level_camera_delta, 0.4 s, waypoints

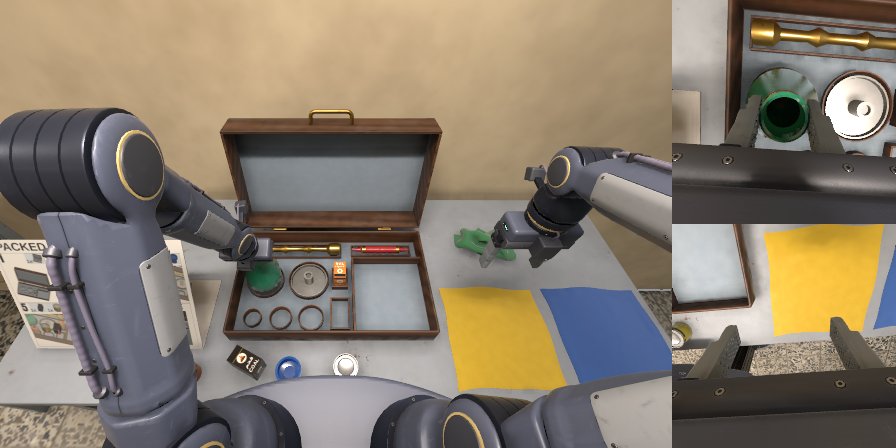R 333 498 304, 0 100 0, 100 0 0, 87. L -201 664 414, 0 93 37, 100 0 -1, 41. Base. Head 0 52. Camera 800, 0 78 62, 100 0 0

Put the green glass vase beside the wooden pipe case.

R500500500 L498507501501500500491 B500500500
